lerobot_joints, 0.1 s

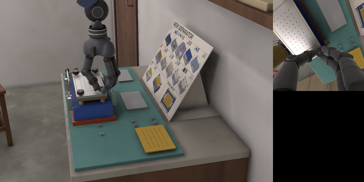R joints 141 20 -133 117 -50 33 -147, 659 -77 135, -1 0 -100, 85 -53 0, 13, tips 0 -18 176, 15 18 178, -15 17 178. Torso joints 525. Base. Camera 577 -1286 650, 15 90 -41, 98 -18 -2
{"j1.pos": 140.7, "j2.pos": 20.3, "j3.pos": -132.5, "j4.pos": 117.3, "j5.pos": -50.5, "j6.pos": 32.7, "j7.pos": -147.2, "grip.pos": 8, "thumb_x.pos": 0.0, "thumb_y.pos": -17.8, "thumb_z.pos": 176.4, "index_x.pos": 15.2, "index_y.pos": 18.1, "index_z.pos": 177.9, "middle_x.pos": -15.2, "middle_y.pos": 16.9, "middle_z.pos": 177.8, "t1.pos": 525.2, "forward.pos": 0.0, "left.pos": 0.0, "turn_left.pos": 0.0}

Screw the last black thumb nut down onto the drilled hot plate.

{"j1.pos": 138.8, "j2.pos": 21.6, "j3.pos": -129.9, "j4.pos": 117.0, "j5.pos": -53.6, "j6.pos": 32.0, "j7.pos": -122.6, "grip.pos": 0, "thumb_x.pos": 0.0, "thumb_y.pos": -10.3, "thumb_z.pos": 173.6, "index_x.pos": 15.2, "index_y.pos": 11.5, "index_z.pos": 175.7, "middle_x.pos": -15.2, "middle_y.pos": 10.4, "middle_z.pos": 176.1, "t1.pos": 525.3, "forward.pos": 0.0, "left.pos": 0.0, "turn_left.pos": 0.0}
